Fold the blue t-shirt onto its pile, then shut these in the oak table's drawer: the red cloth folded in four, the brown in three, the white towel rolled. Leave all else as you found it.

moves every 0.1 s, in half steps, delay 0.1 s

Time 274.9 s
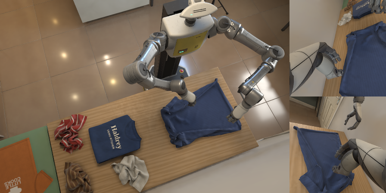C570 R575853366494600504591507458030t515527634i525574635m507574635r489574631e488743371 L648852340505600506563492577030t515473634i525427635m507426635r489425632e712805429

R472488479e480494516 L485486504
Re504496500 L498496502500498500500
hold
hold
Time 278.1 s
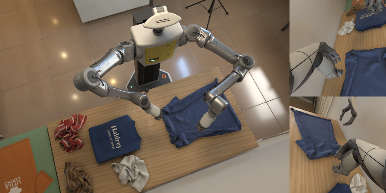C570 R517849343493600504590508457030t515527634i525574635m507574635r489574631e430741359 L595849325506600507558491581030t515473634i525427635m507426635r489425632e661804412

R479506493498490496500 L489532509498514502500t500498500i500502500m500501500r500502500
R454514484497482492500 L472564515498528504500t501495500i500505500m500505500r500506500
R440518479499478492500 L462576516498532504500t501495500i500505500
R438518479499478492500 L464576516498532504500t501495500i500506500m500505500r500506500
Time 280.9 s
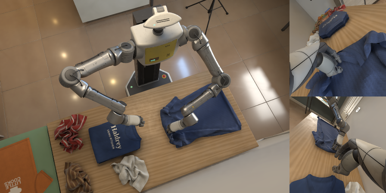C570 R488859330509600500600491497030t515527634i525574635m507574635r489574631e400762372 L554908329500600500595500532013t516464635i525435635m507434635r489433632e636841400

L465498492
L463498492
L463498494
L461498493
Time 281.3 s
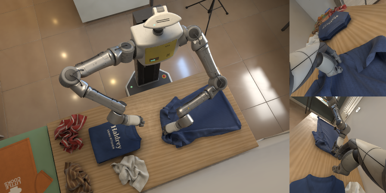C570 R488859330509600500600491497030t515527634i525574635m507574635r489574631e400762372 L546908326500600500595500532013t516464635i525435635m507434635r489433632e630842396

L461498493
L463500494
L461500493
L461498493
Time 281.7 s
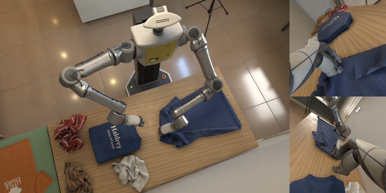C570 R488859330509600500600491497030t515527634i525574635m507574635r489574631e400762372 L537909324500600500595500532013t516465635i525435635m507434635r489433632e623843393

L463498494e466496480
L463498494
L463498494
L466488496
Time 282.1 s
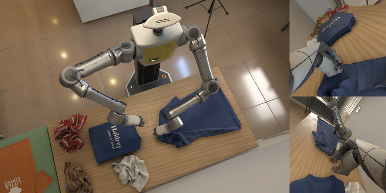C570 R488859330509600500600491497030t515527634i525574635m507574635r489574631e400762372 L528909322500600500595500532013t516464635i525435635m507434636r489433632e615843389

L480470498
L488458499
L492456499
R507500505 L513452493500496500500t500502500i500497501m500498500r500498500
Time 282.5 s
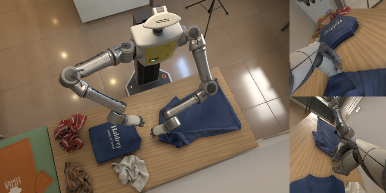C570 R488859330509600500600491497030t515527634i525574635m507574635r489574631e400762372 L523901321500600500595500532013t516464635i525435635m507434636r489433632e612840386

R515506508 L548446486500488498500t499506500i500494501m500494500r500494500
R521508511 L573442480502482496500t499508500i500492500m500492500r500493500
R525508511 L581442479502482498500m500494500
R525510511 L581442477502482498500
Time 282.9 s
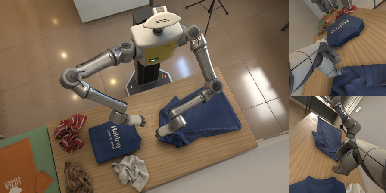C570 R491861331509600500600491497030t515527634i525574635m507574635r489574631e402762370 L535891317502600501591498541026t515471635i525428636m507428635r489427632e619835386

R523510511 L579442477502482496500
R521510511 L579442479502482496500
R521508513 L579442479502480496500
R523508513 L581442477502480496500e534452504
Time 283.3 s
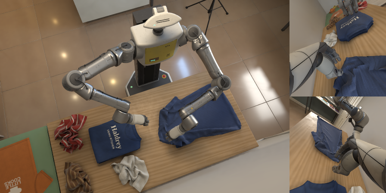C570 R496864333509600500600491497030t515527634i525574635m507574635r489574631e407760366 L552878312503600503584496554030t515472635i525426635m507426636r489426632e629828389

R525508511 L579440477502482496500
R525510511 L579440477502482496500
R523510511 L581442477502482496500
R517506510 L562454483502486496500
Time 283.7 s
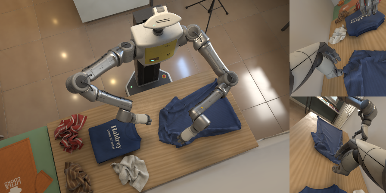C570 R501866334509600500600491497030t515527634i525574635m507574635r489574631e414756361 L570866306505600505575493565030t515472635i525426635m507426636r489426632e637818391

L529478495500492498500
hold
R500500504
hold
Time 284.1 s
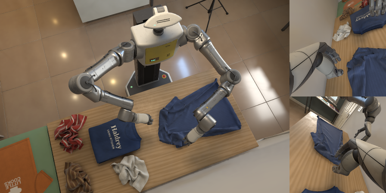C570 R502866335509600500600491497030t515527634i525574635m507574635r489574631e419753358 L576862305506600506572492569030t515472635i525426635m507426636r489426632e640814392

hold
R503498504
R505498505 L502500502
L502500502
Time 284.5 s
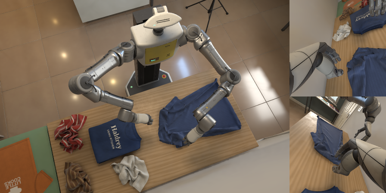C570 R502867335509600500600491497030t515527634i525574635m507574635r489574631e420753358 L576862305506600506572492569030t515472635i525426635m507426636r489426632e640814392

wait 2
L502498502
L504498502 B500500499
L506498503 B499500498
L508498503 B499500497
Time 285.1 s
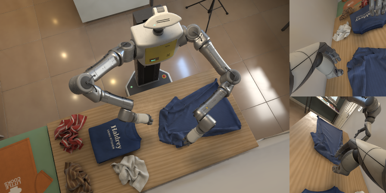C570 R502867335509600500600491497030t515527634i525574635m507574635r489574631e420753358 L576862304506600506572492569030t515472635i525426635m507426636r489426632e640814392

L510498503500498500500 B498500496
L514498504 B498501495
L518498504500498500500 B498501494
L520496502500496500500 B497501492
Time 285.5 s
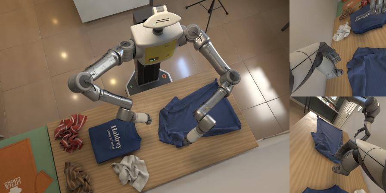C570 R500867336509600500600491496030t515527634i525574635m507574635r489574631e419753360 L576862304506600506572491569030t515472635i525426635m507426636r489426632e640814392

L522498503500496500500 B496501491
L524498503500496500500 B496501490
L526498503500496500500 B496501489
L530498504500494500500 B495501488
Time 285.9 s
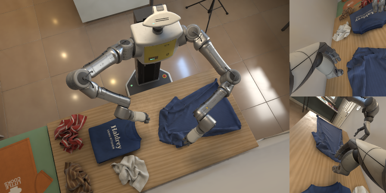C570 R496867338509600500599491493030t515527634i525574635m507574635r489574631e416753364 L576862304506600506572491569030t515472635i525426635m507426636r489426632e640814392

L532498502500494500500 B495501487
L534498502500494500500 B494501486
L536498502500494500500 B494502485
L538498504500494500500 B494502484
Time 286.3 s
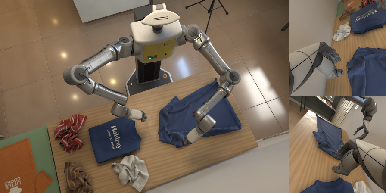C570 R491867342509600499599491489030t515527634i525574635m507574635r489574631e411753371 L576862304506600506572491569030t515472635i525426635m507426636r489426632e639814391

L540498503500494500500 B493502483
L542500503500494500500 B493502482
L544498503498492500500 B493502481
L544498503498492500500 B492502480
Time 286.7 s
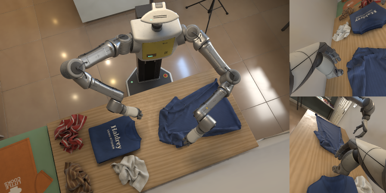C570 R484867346509600499598491484030t515527634i525574635m507574635r489574631e406753380 L576862304506600506572491569030t515472635i525426635m507426636r489426632e639814392

L548498502500492500500 B492502480
L548496504500492500500e517490510 B492502479
L550498502500492500500 B492502479
L550500502500492500500 B491502478
